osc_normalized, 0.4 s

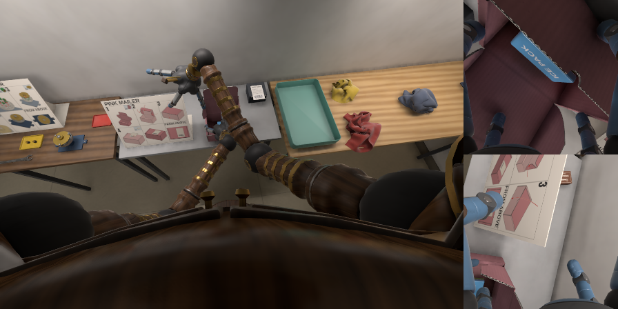R 724 227 318, 20 57 -80, 94 -33 0, 139, tips 0 -80 179, 146 0 158, 0 79 179, -146 0 157. L 657 7 99, 75 5 -67, -66 -4 -75, 191, tips 0 105 179, 105 0 179, 0 -105 179, -105 0 179. Base. Camera 92 -3 1043, 37 -2 -93, -6 -100 0

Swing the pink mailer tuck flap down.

[0.306, 0.128, 0.193, -0.013, 0.005, -0.151, -0.43, 0.000, 0.000, 0.000, 0.000, 0.000, 0.000, 0.000, 0.000, 0.000, 0.000, 0.000, 0.000, 0.000, 0.000, 0.000, 0.000, 0.000, 0.000, -0.95, 0.000, 0.000, 0.000, 0.000, 0.000, 0.000, 0.000, 0.000, 0.000, 0.001, -0.010, 0.001, 0.000, 0.000, 0.000]
